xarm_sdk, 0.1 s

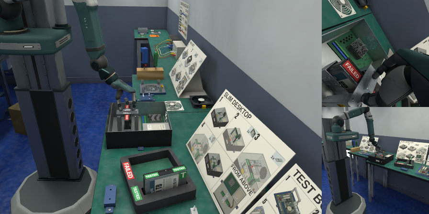R 170 504 120, 26 3 -97, -12 99 0, 22, tips 15 21 124, 15 73 125, 6 44 75. Base. Camera 1165 654 661, -88 0 -47, -1 100 2
arm.set_servo_cartesian([169.7, 504.3, 120.5, -179.9, 14.9, -173.3])
arm.set_gripper_position(198)
arm.move_thumb(15.2, 20.8, 124.5)
arm.move_index(15.4, 72.6, 125.3)
arm.move_middle(6.2, 43.5, 74.6)
base.move(0.0, 0.0, 0.0)

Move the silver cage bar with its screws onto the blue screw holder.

arm.set_servo_cartesian([169.5, 504.0, 120.7, -180.0, 14.9, -173.3])
arm.set_gripper_position(189)
arm.move_thumb(15.3, 23.6, 124.5)
arm.move_index(15.3, 70.2, 125.3)
arm.move_middle(6.1, 43.8, 75.0)
